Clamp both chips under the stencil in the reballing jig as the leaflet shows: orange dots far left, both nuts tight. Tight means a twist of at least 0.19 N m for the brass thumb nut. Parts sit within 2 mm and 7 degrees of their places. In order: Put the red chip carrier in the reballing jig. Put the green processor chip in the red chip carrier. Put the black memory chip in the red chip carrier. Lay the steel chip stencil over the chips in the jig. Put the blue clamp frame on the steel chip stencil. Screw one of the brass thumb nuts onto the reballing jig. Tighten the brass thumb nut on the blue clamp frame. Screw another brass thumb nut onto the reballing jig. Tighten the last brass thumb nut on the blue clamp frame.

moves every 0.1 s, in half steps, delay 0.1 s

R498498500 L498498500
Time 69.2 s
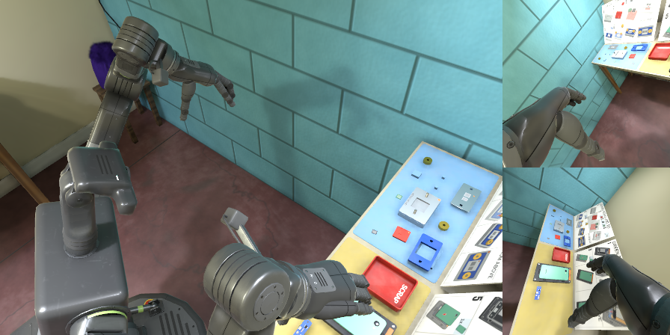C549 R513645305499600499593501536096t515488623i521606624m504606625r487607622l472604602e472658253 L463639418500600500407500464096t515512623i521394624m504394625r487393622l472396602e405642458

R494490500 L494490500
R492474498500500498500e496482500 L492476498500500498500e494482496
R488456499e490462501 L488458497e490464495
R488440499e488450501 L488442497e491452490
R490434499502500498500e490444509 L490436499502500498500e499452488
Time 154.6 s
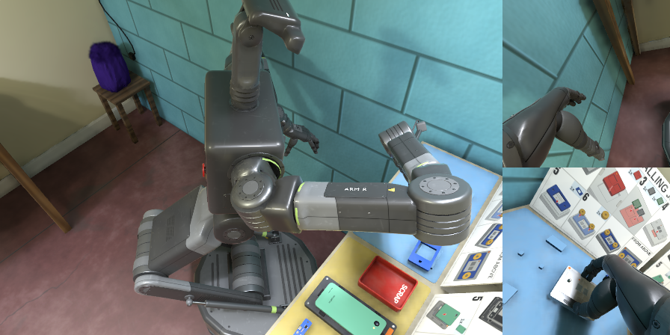C549 R599715395501600500576499435049t515509625i524574626m507573626r490541560l479540555e568637338 L527770501500600500400500492096t515512623i521394624m504394625r487393622l472396602e484669554

Rt500494500i500507500m500507500r500500501l500500501
Rt500497500i500510500m500510500r500500502l500500502
Rt500501500i500507500r500499503l500499503
Rt500504500r500499503l501499503
Rt500504500r500499503
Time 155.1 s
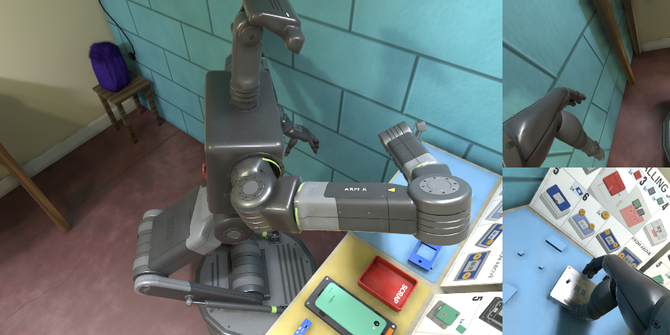C549 R599715395501600500576499435062t515505625i524582626m507582626r490541562l478540556e568637338 L527770501500600500400500492096t515512623i521394624m504394625r487393622l472396602e484669554

Rm499500500r500500502
Rl500500501
Rt500502500r500500501
Rt500501500
hold
R498494498
R498482496
R497476484
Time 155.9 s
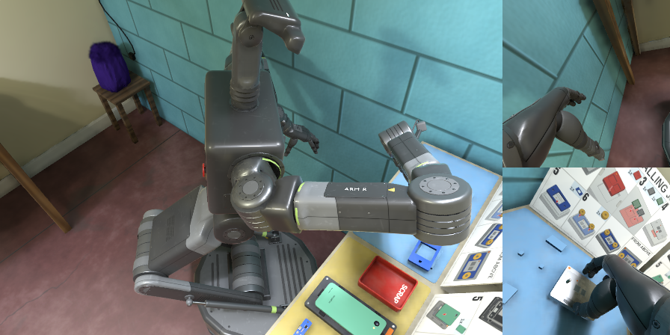C549 R599715395501600500576499435060t515509625i524584626m506584626r490540566l478539560e568637338 L527770501500600500400500492096t515512623i521394624m504394625r487393622l472396602e484669554

R496478466
R491486442500498500500t500494500i500507500m500506500
R486490421t500492500i500509500m500509500e466488428
R483498403498496500500m500507500e455492412
R480504391e447500401
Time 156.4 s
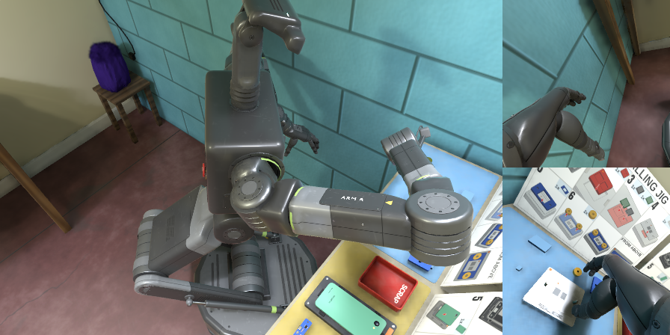C549 R597711383501600500576499436073t515503625i524591626m506591626r490540566l478539560e563635328 L527771501500600500400500492096t515512623i521394624m504394625r487393622l472396602e484669554

R481510395498498502500e443512409
R483514411498498502500e448514423
R489516436e461514446
R494518462e480512471
R497514482
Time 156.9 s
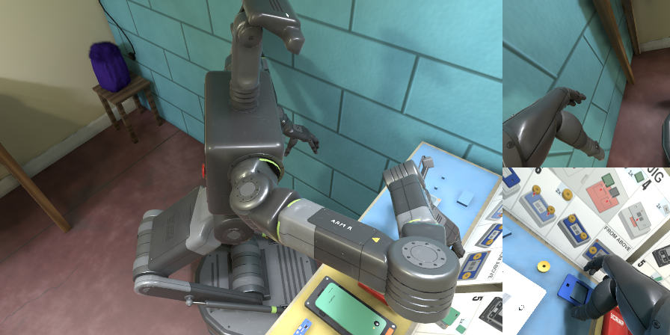C549 R594714362501600499578499437076t515501625i524593626m506592626r490540566l478539560e551637308 L527770501500600500400500492096t515512623i521394624m504394625r487393622l472396602e483669554

hold
hold
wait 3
R500506500
R500512500
R498514500
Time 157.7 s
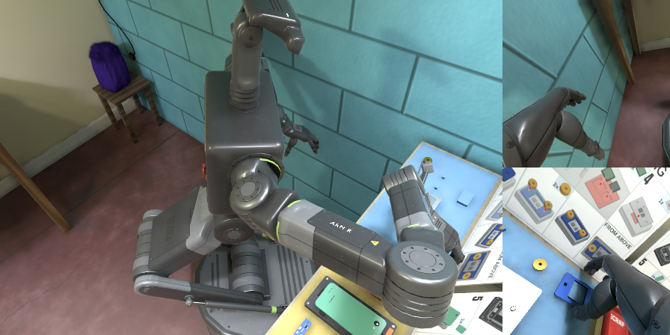C549 R593716361501600499578499437076t515501625i524593626m506592626r490540566l478539560e550638307 L527770501500600500400500492096t515512623i521394624m504394625r487393622l472396602e483669554

R498512498
R500510498
R500508498
R500504500
hold
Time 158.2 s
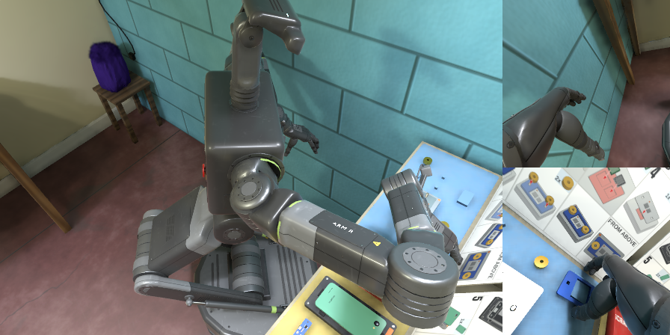C549 R593719361500600499578499437076t515501625i524593626m506592626r490540566l478539560e551640307 L527770501500600500400500492096t515512623i521394624m504394625r487393622l472396602e483669554

R500500500
Rt500502500m500497500
Rt500504500i500497500m500495500
hold
Rt500504500m500495500
Rt500504500i500497500m500495500
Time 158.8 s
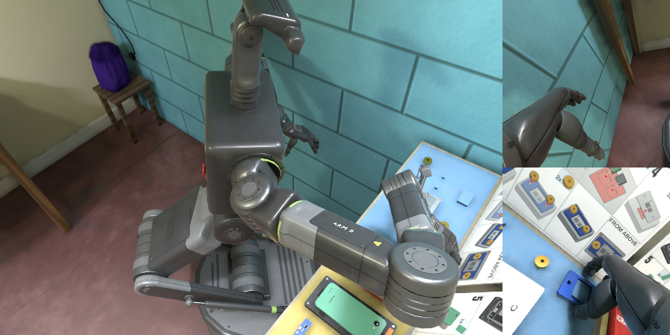C549 R593720361500600499578499437070t515504625i524590626m506588626r490540566l478539560e551640308 L527770501500600500400500492096t515512623i521394624m504394625r487393622l472396602e483669554

Rm500495500
Rt500504500i500497500m500495500
Rt500504500i500497500m500495500
Rt500504500m500495500
Rt500504500i500497500m500494500
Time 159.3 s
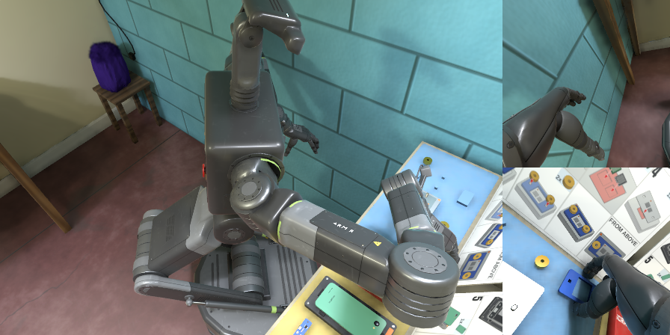C549 R593720361500600499578499437060t515509625i524586626m506580626r490540566l478539560e551640308 L527770501500600500400500492096t515512623i521394624m504394625r487393622l472396602e483669554

Rt500504500i500497500m500494500
Rt500499500i500497500m500494500
Ri500496500m500500499
Ri500496499
Ri500495500
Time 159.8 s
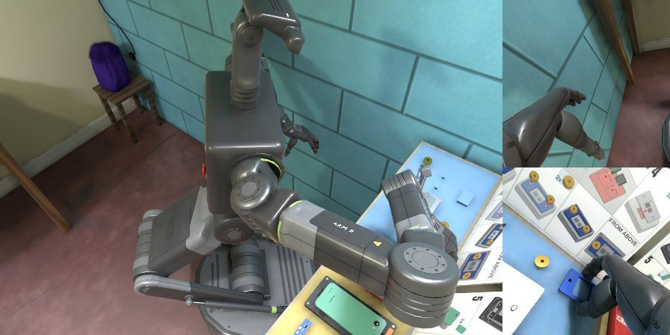C549 R594720361501600499578499437054t515510625i524582626m506575626r490540566l478539560e551640308 L527770501500600500400500492096t515512623i521394624m504394625r487393622l472396602e483669554

Ri500495500
Ri500495500
Ri500494500
Rt500499500i500510500m500510501
Rt500493499i499519499m500515500
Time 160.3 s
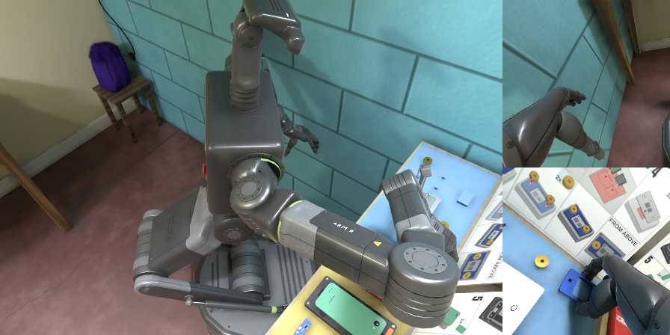C549 R594720361500600499578499437051t515509625i524575626m506576625r490540566l478539560e551640308 L527770501500600500400500492096t515512623i521394624m504394625r487393622l472396602e483669554

Rt500491500i499521499m500515500
Rt500493500i500509500
Rt500497500i500501500
Ri500497500
R498492498
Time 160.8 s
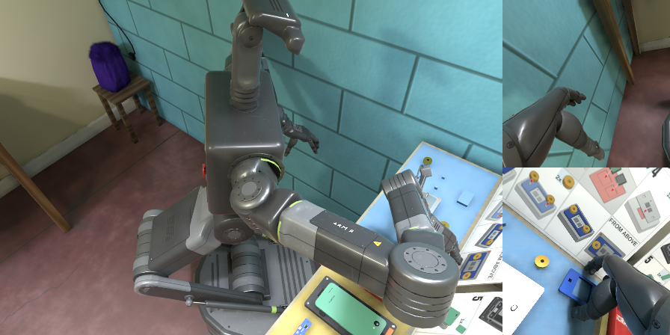C549 R593720361500600499578499437078t515501624i524594625m506593625r490540566l478539560e551640308 L527770501500600500400500492096t515512623i521394624m504394625r487393622l472396602e483669554

R498482498
R500476498
R500482498
R500490500
hold
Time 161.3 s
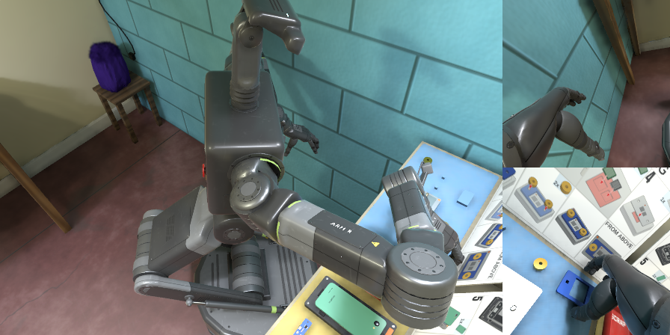C549 R593716361501600499578499437077t515501624i523592625m506593625r490540566l478539560e550639307 L527770501500600500400500492096t515512623i521394624m504394625r487393622l472396602e483669554

hold
R502498498
hold
R500498498
hold
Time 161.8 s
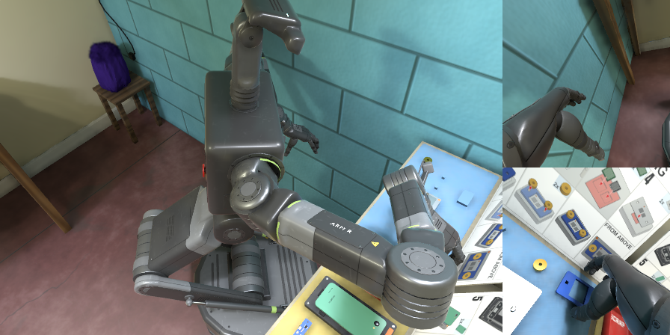C549 R594716361500600499578499437077t515501624i523592625m506593625r490540566l478539560e550638307 L527770501500600500400500492096t515512623i521394624m504394625r487393622l472396602e483669554

hold
R498504500500502500500t500501500i500499500
R498508500t500506500i500497500m500497500r500500499l500500499
R498512500t500503500m500498500r500501500l501500500
R500512500t500503500
R500512500t499500500m500498500r500500501
R500508500t499500500
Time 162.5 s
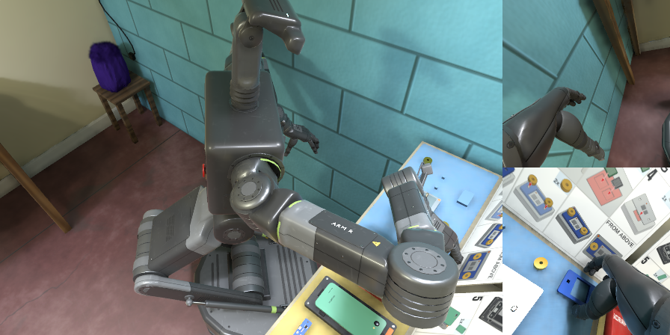C549 R593718361500600499577499437071t515505624i523590625m506591625r490541566l479539559e551640307 L527770501500600500400500492096t515512623i521394624m504394625r487393622l472396602e483669554

R498504500t500499500
R498502498t501500500
R498502498
hold
hold
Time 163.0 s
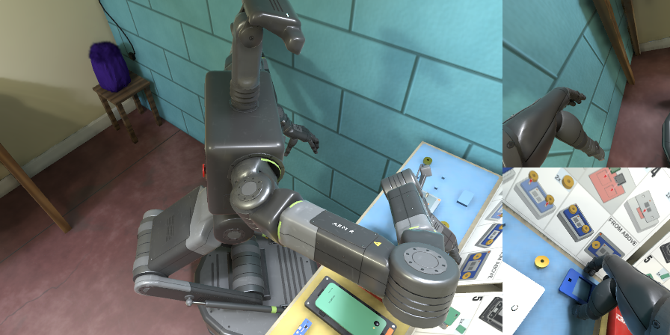C549 R593719361500600499577499437070t515505624i523589625m506589625r490540566l479539560e551640308 L527770501500600500400500492096t515512623i521394624m504394625r487393622l472396602e483669554

Rt500503500i500497500m500497500
Rt500505500i500494500m500495500
Rt500505500m500495500
Rt500505500i500495500m500495500
Rt500505500i500495500m500495500
Ri500495500m500495500
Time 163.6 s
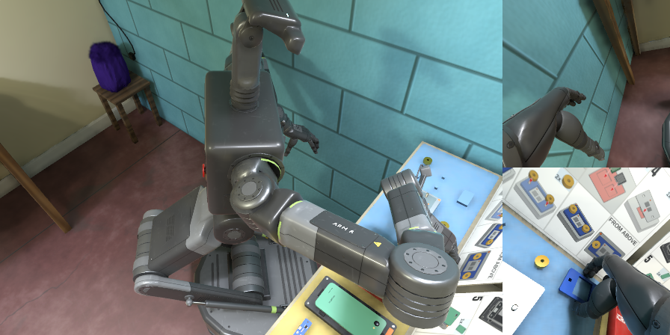C549 R593720361500600499577499437058t516510624i523583625m506584625r490540566l479539560e551640308 L527770501500600500400500492096t515512623i521394624m504394625r487393622l472396602e483669554

Rt499504500i500495500m500495500
Rt499498500i500495500m500495500
Ri500495500m500495500
Rt500504500i500499500m500499500r500500499
Rt501511499m500499499r500500498l500500498
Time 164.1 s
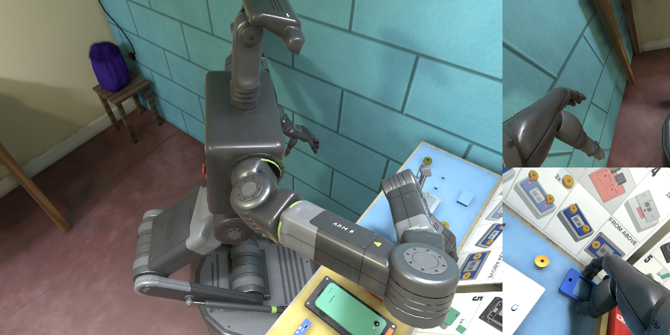C549 R593720361500600499577499437051t515511624i523576625m506576625r490540566l479539560e551640308 L527770501500600500400500492096t515512623i521394624m504394625r487393622l472396602e483669554

Rt501516499i500498500m500498499r500500497l500500497
Rt501513499i500496500m500496499r500500497
Ri500492499m500493499r500500497l501500497
Rr500500497
Ri499492499r500500497l501501498
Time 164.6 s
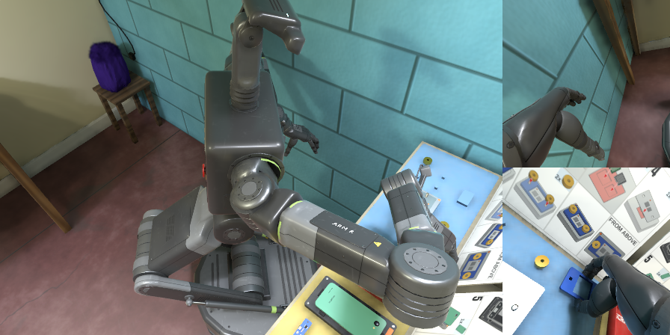C549 R593720361500600499577499437048t515515624i524578626m506578625r490540563l479539557e551640308 L527770501500600500400500492096t515512623i521394624m504394625r487393622l472396602e483669554

Rt501512498i499493499r500500497l500500498
hold
R500496500r500501497l500500498
R502490500e498486500
R502482500
R500476500r499501499l500501499
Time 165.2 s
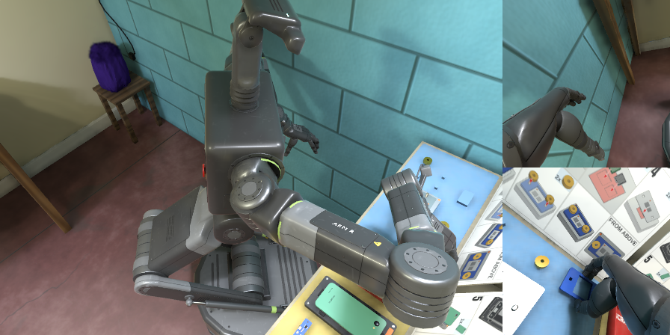C549 R593719361500600499577499437048t515515624i524577625m506577626r490541557l479540552e551640308 L527770501500600500400500492096t515512623i521394624m504394625r487393622l472396602e483669554

R500472506500502500500
R503468518
R508466544500502500500r500502499l500501499
R512470575500502500500
R515476601500504500500e559480593
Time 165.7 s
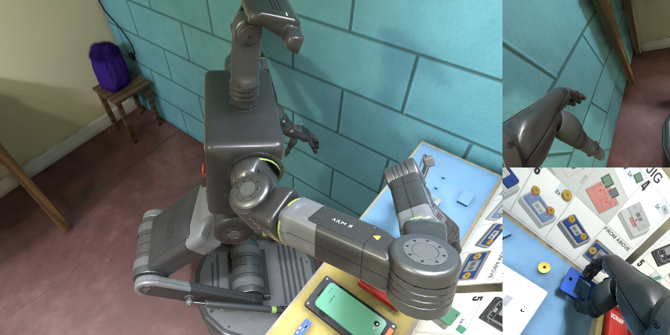C549 R594713365500600499577499436048t515515624i524577625m506577626r490542556l478541551e552636311 L527770501500600500400500492096t515512623i521394624m504394625r487393622l472396602e484669554

R518484613500504500500e560484609
R518492609500504500500e552490607
R513500593e539498590
R507504566502502500500
R504508540502502500500
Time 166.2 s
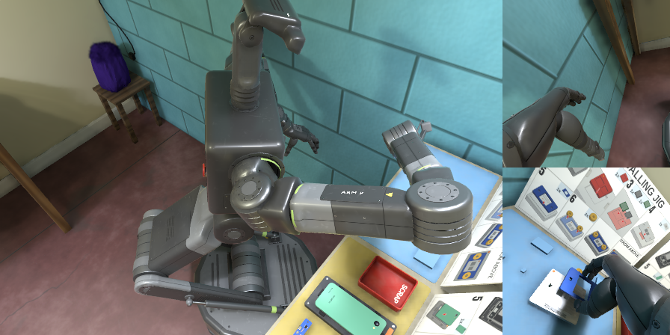C549 R598710390500600498575499434048t515515624i524577625m506577626r490543556l478541551e565633334 L527771501500600500400500492096t515512623i521394624m504394625r487393622l472396602e484669554

R501508518
hold
hold
R498498498
hold
hold
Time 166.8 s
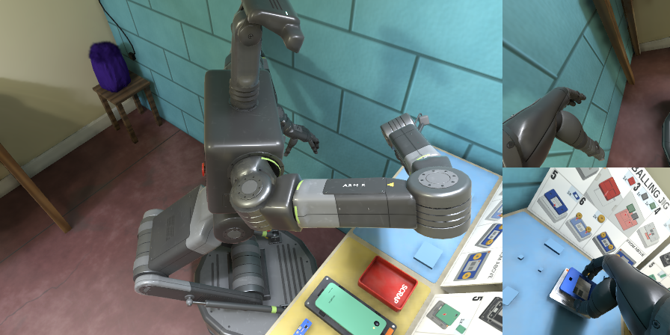C549 R599711396500600499574499433048t515515624i524577625m506577626r490543556l478541551e567635340 L527770501500600500400500492096t515512623i521394624m504394625r487393622l472396602e484669554

hold
hold
R498500498
R496502498
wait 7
R498502498
R498508498
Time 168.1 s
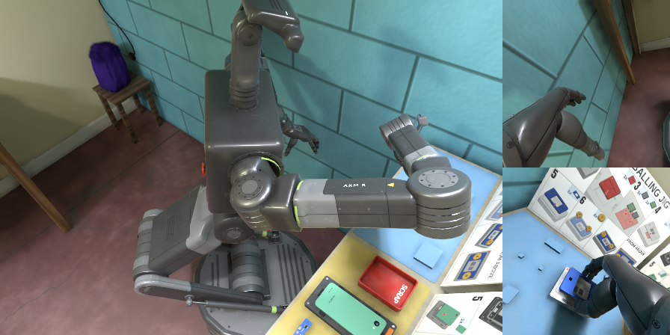C549 R599712396500600499574499433048t515515624i524577625m506577626r490543556l478541551e567635340 L527770501500600500400500492096t515512623i521394624m504394625r487393622l472396602e484669554

R500512498
R500512498
R500512498
R500512496
R500508496
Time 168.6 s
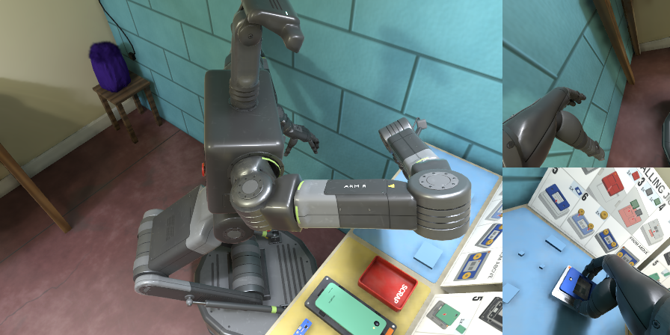C549 R599715396500600499574499433048t515514624i524577625m506577626r490543556l478541551e568637340 L527770501500600500400500492096t515512623i521394624m504394625r487393622l472396602e484669554

Rt501509500i499496500m500495499
Rt500503500i500499500m500499500
Rt500499500i500501500m500501500
R498502498i500502500m500502500
Rt500499500i500502500m500502500
Rt500498500i500503500m500503500
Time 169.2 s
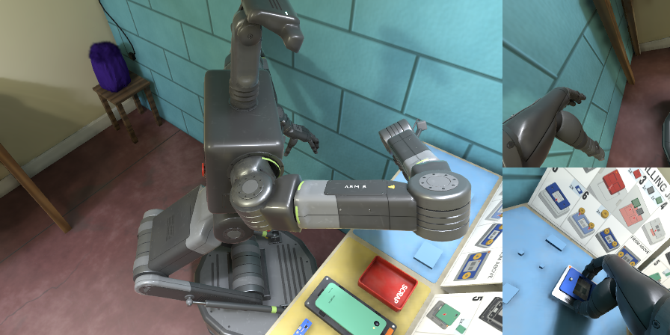C549 R599715395500600499574499433051t515512624i524578625m506578626r490543556l478541551e568637340 L527770501500600500400500492096t515512623i521394624m504394625r487393622l472396602e484669554

Rt500495500i500506500m500506500r500499501l500499501
Rt500494500m500506500r500499502
Rt500497500m500506500r500498506l501498505
Rt499500500r500499504l501499504
Rt500502500m500501500
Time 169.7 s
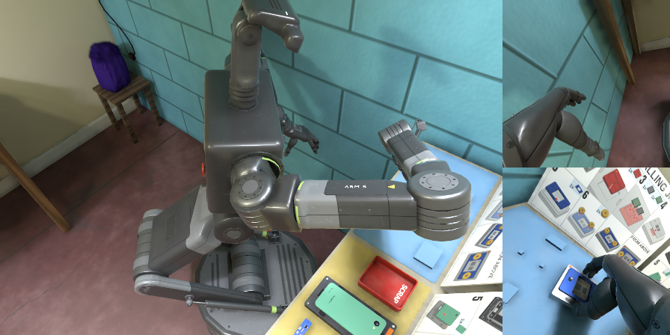C549 R599716395500600499574499433062t515508624i524584625m506585626r490541559l478540553e568637340 L527771501500600500400500492096t515512623i521394624m504394625r487393622l472396602e484669554

Rm500499500r500498503l500500502
Rr500498503
R500498498r500499503l500500502
Rr500500502
Rt500501500l500500502
R500492498500498500500r500501501
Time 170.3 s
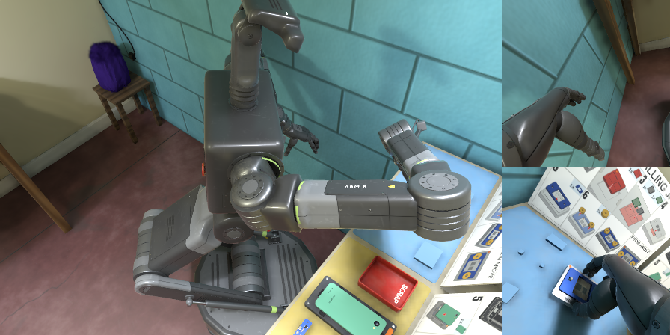C549 R599716396500600499574499433061t515509624i524584625m506585625r490539565l478539558e568637340 L527770501500600500400500492096t515512623i521394624m504394625r487393622l472396602e484669554

R500480498500496500500r500501501
R502474496500486500500l501500501
R504476492500472500500
R507480486500454500500t500506500i500495500m500494500e479484451
R511484479502436500500t500511500i500489500m500489500e468486432
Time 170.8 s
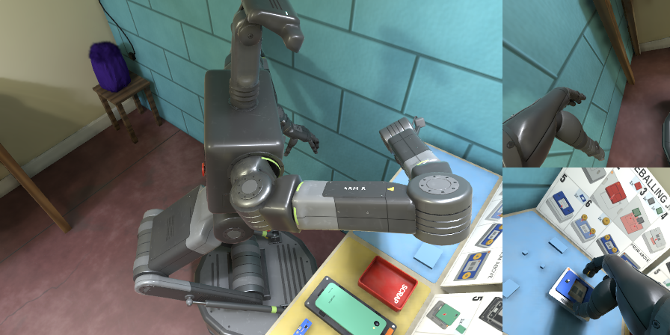C549 R599712395500600499580499440060t515509624i524584625m506585625r490540566l479539559e567635337 L527771501500600500400500492096t515512623i521394624m504394625r487393622l472396602e484669554

R515488475502422500500t500504500i500498500m500498500e459492412
R517490475502414500500t500508499i500497499m500497499r500500498l500500498e449498401
R515496473500410500500t500502500i500496500m500496500r500500501l500499500
R515498473500408500500t500503500i500495500m500495500r500500501l500500501
R517500475500410500500t500499500i500501500m501500500r500500501l500500501
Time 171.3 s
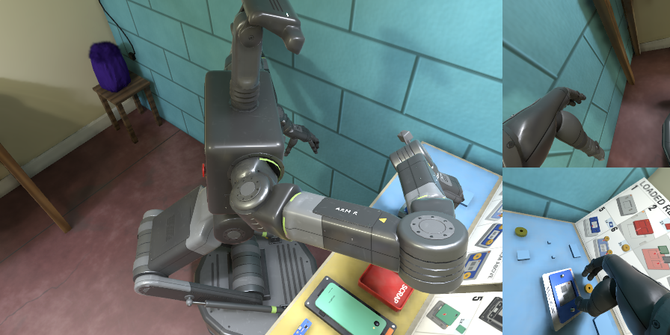C549 R602710390500600499600500507041t515520624i524575625m506575625r490540566l479539559e557634317 L527770501500600500400500492096t515512623i521394624m504394625r487393622l472396602e484669554

R517502477502418502500t500506499i500499499m500498499r500500499e457506448
R515504479502424502500t500501500i500499500m500499500r500500499e468490470
R515504479500430502500t500502500m500498500e481498481
R515506481500436500500t500505500i500496500m500496500r500500498l500500498e493528480
R515508481500436500500t500498500i500501500m500501500r500500501l501500500e495556476
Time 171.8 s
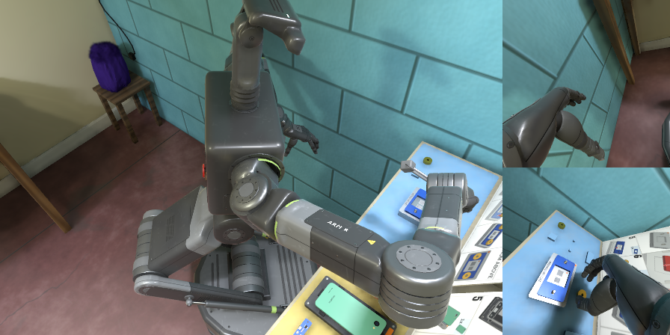C549 R605711385499600499578502562037t515522624i524574625m506573625r490540566l479539559e548635306 L527771501500600500400500492096t515512623i521394624m504394625r487393622l472396602e483669554

R513514481500438500500t500497500i500500501m500501500r500500501l500500501
R511518483500440500500i500501500
R507520490502454498500
R504518494502472498500
R502512496
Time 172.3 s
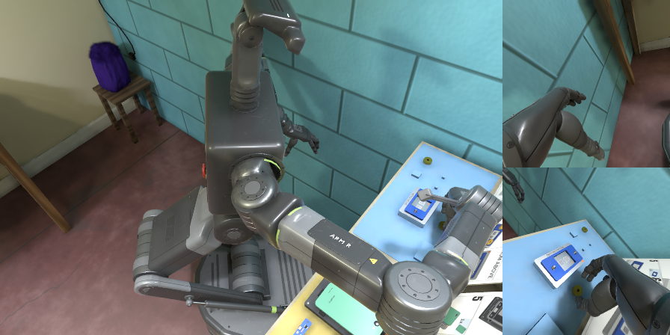C549 R608715381500600499539501592038t515520624i524573625m506573625r490540566l478539560e549647304 L527770501500600500400500492096t515512623i521394624m504394625r487393622l472396602e483669554

R500504498500496500500
hold
hold
hold
R496504500
R494510500
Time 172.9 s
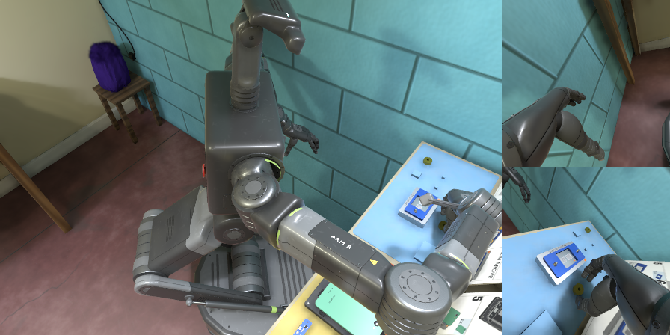C549 R608716381500600499536501593038t515520624i524573625m506573625r490540566l478539560e549649304 L527770501500600500400500492096t515512623i521394624m504394625r487393622l472396602e483669554

R494516500
R498516500
R498512500
R500508500
R500506500
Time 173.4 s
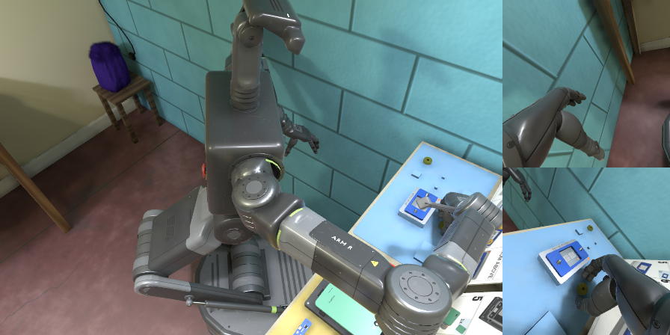C549 R608719381500600499536501593038t515520624i524573625m506573625r490540566l478539560e549651304 L527770501500600500400500492096t515512623i521394624m504394625r487393622l472396602e483669554

hold
hold
hold
Rt500504500i500496500m500496500
hold
Rt500504500i500496500m500495500
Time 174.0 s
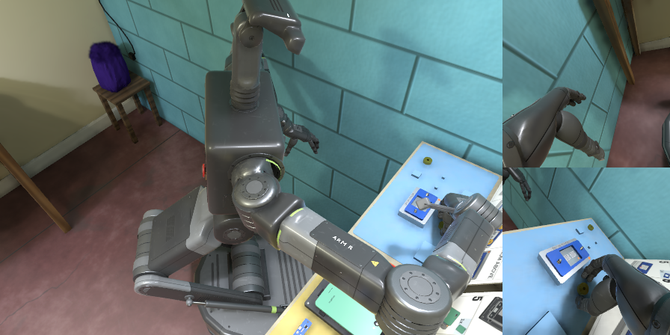C549 R608720381500600499536501593034t515522624i524571625m506571625r490540566l478539560e550651304 L527770501500600500400500492096t515512623i521394624m504394625r487393622l472396602e483669554

Rt500503500i500496500m500495500
Rt500503500i500496500m500496500
Ri500496500m500495500
Rt500503500i500496500m500495500
Rt500503500i500496500m500495500
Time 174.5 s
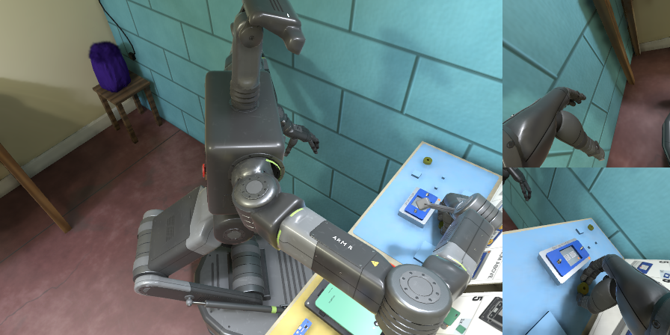C549 R608720381500600499536501593024t515526624i524565625m506565625r490540566l478539560e550651304 L527770501500600500400500492096t515512623i521394624m504394625r487393622l472396602e483669554

Rt500501500i500496500m500495500
Rt500498500i500496500m500501500
Ri500496500
R498500498i500495500
Rt500504499i500499499m500497499
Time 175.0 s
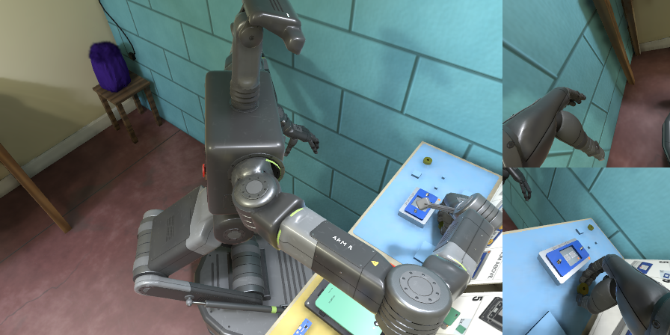C549 R608720381500600499536501593021t515525624i524559625m507563625r490540566l478539560e550651304 L527770501500600500400500492096t515512623i521394624m504394625r487393622l472396602e483669554

Rt500510498i499498498m500494498r500500498l501500498
Rt500510498r500500497
Rt501511498i499496499m499495498l501500497
R500492500t501512498i499494499m499494498r500500497l501500497
R500484500t501513497i499493498m499493497r500500497
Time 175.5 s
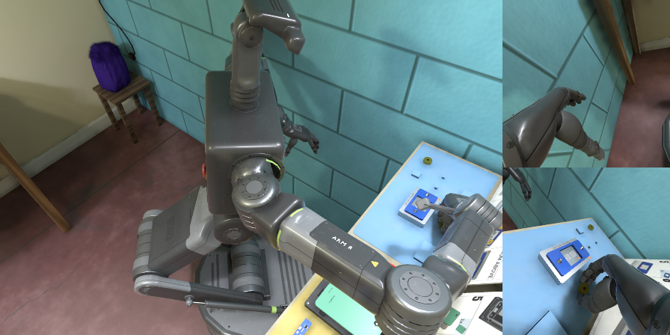C549 R608720381500600499536501593018t515528624i523559625m506561625r490540563l479539557e550651304 L527770501500600500400500492096t515512623i521394624m504394625r487393622l472396602e483669554

R498476500t501514496i499492497m500492497r500500497l500500498
R496474500500496500500m500492497r500500497l500500498
R492470500500482500500t501515496m500492497l500500498e502490504
R488470503500464500500r500501497l500501498
R484470507500442500500t501516496m500492497l500501498
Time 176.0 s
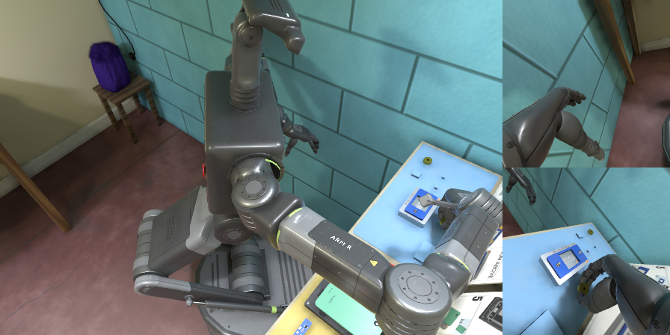C549 R607715381500600499529501596017t515528624i524558625m506560625r491540559l479539554e549650304 L527770501500600500400500492096t515512623i521394624m504394625r487393622l472396602e483669554

R480476509500424502500i498492498
R479478511500414500500t501518495m500491497r499501499l500501499e538512542
R475482511500406500500t501520494i498491497m499490496l500501499e543506552
R473484511500402500500i498490496m499489495r499501499e545502560
R473488511500402500500r500501499l500501499e545504566
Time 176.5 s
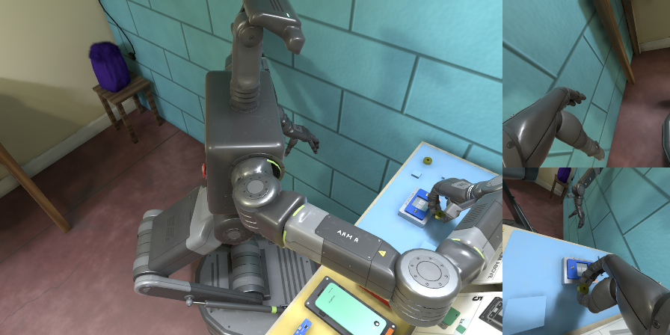C549 R602710383501600499463501593016t515528624i524558625m506560626r490541557l478541551e556652311 L527770501500600500400500492096t515512623i521394624m504394625r487393622l472396602e484669554

R475490511500402500500t502519494r500502499e544502570
R475494511498402500500e540500572
R475496511498402500500e536498572
R475498511498402500500e530496569
R475500511498404500500e525494565
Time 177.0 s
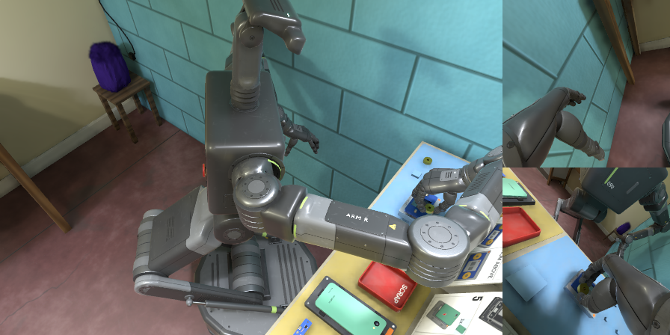C549 R596708386502600501407501536016t515528624i523558625m506560625r490543556l478542551e566652327 L527770501500600500400500492096t515512623i521394624m504394625r487393622l472396602e483669554

R474502509498406500500e519482559
R478502507498418500500e513466551
R482502507500432500500e508458544
R486504505500454500500e503470528
R488504503500472500500
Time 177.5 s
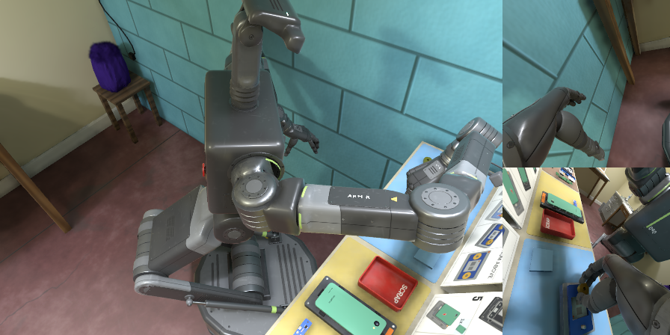C549 R592709388501600501405501469016t515528624i523558625m506560625r490543556l478542551e570647340 L527771501500600500400500492096t515512623i521394624m504394625r487393622l472396602e484669554

R494502498500488500500
hold
hold
R500498500500500500500
hold
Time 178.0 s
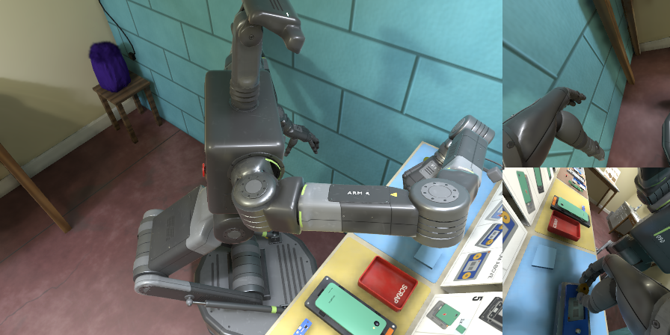C549 R591710388501600501408501461016t515528624i523558625m506560625r490543556l478542551e570645342 L527770501500600500400500492096t515512623i521394624m504394625r487393622l472396602e484669554

R498498498
hold
Ri499492497
hold
hold
R500500494
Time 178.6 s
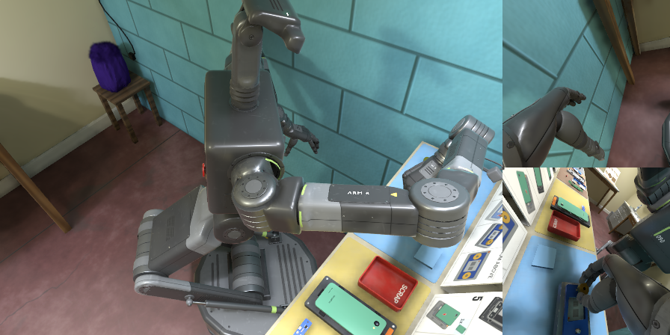C549 R591710388500600501408501461016t515528624i524558625m506560625r490543556l478542551e570645342 L527770501500600500400500492096t515512623i521394624m504394625r487393622l472396602e484669554

R502500492
R502500492
hold
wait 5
R498498498502500498500
R496500496506500496500
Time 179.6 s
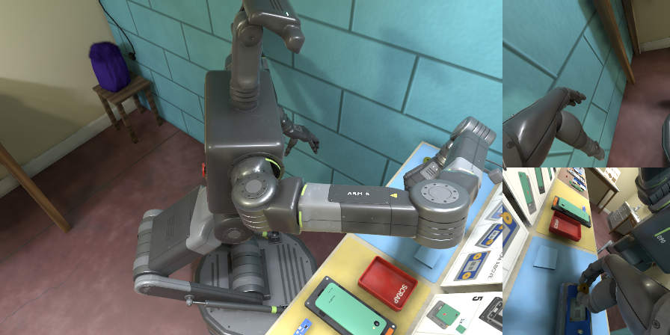C549 R592710387500600501408501461016t515528624i524558625m506560625r490543556l478542551e570646341 L527771501500600500400500492096t515512623i521394624m504394625r487393622l472396602e484669554

hold
hold
Rt503520494m500489495
hold
hold
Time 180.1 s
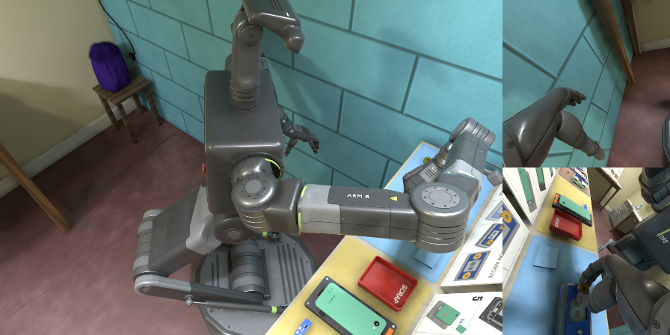C549 R591710387502600503408503461016t515528624i524558625m506560625r490543556l478542551e570646339 L527770501500600500400500492096t515512623i521394624m504394625r487393622l472396602e484669554

hold
hold
R498496500498500496500
R496496502496500494500
hold
hold
